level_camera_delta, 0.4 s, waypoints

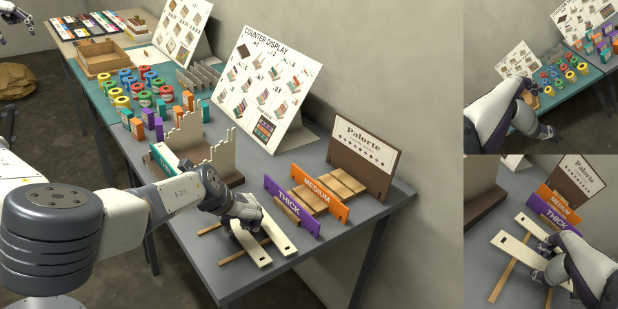R 19 646 583, 0 100 0, 86 0 52, 29, tips 15 25 124, 24 69 125, 6 69 125, -10 40 60, -21 40 54. L -699 391 1187, 15 98 9, -84 18 -51, 76, tips 15 -1 125, 24 -92 125, 6 -92 125, -10 -40 66, -21 -39 59. Base. Camera 664, 0 59 81, 100 0 0

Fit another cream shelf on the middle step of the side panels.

R500476500500500500485t502517495i499491498m500491497r500501497l500500498 L500500500500500500499t500500499i500500500m500500500r500500500l500500500 B500500500
